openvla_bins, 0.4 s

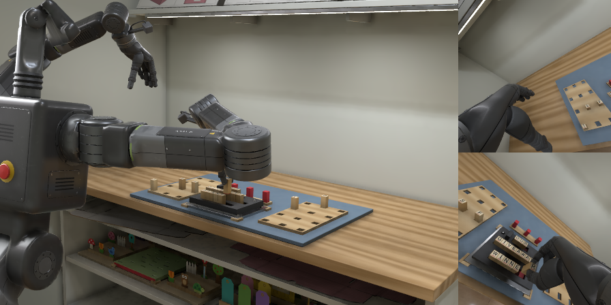R -2 72 1471, -2 98 19, 65 -14 75, 4, tips 16 33 124, 16 59 126, 6 45 62, -10 43 56, -22 41 51. L -268 -211 1667, -2 98 19, -47 16 -87, 96, tips 15 12 123, 21 -106 124, 4 -106 125, -13 -107 122, -28 -104 102. Base. Camera 466, 2 -98 -19

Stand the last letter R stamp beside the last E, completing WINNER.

128 137 130 129 133 129 0 128 128 128 128 128 128 128 128 128 128 128 128 128 128 128 128 128 128 128 128 128 255 128 128 128 128 128 128 128 128 128 128 128 128 128 128 128 128 128 128
